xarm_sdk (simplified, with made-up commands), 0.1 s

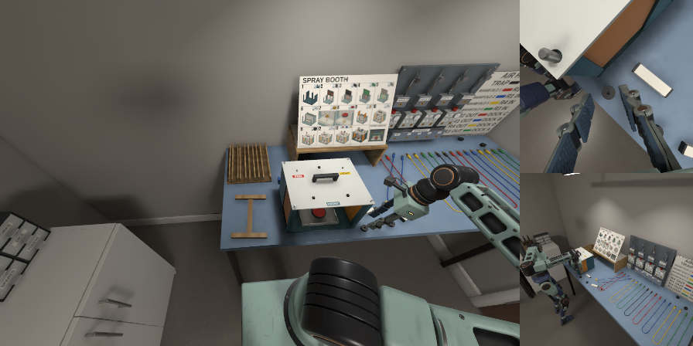R 295 -319 91, 12 22 -97, 86 -51 -1, 41. Base. Head -5 49. Camera -2 129 725, 66 -5 -75, -8 -100 0
arm.set_servo_cartesian([295.3, -319.5, 90.8, -179.5, -14.2, 59.3])
arm.set_gripper_position(251)
base.move(0.0, 0.0, 0.0)
head.move(-4.5, 48.6)

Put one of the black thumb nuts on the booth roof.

arm.set_servo_cartesian([296.3, -319.5, 70.8, -179.8, -14.0, 59.3])
base.move(-0.1, -0.2, 0.0)
head.move(-4.4, 48.5)
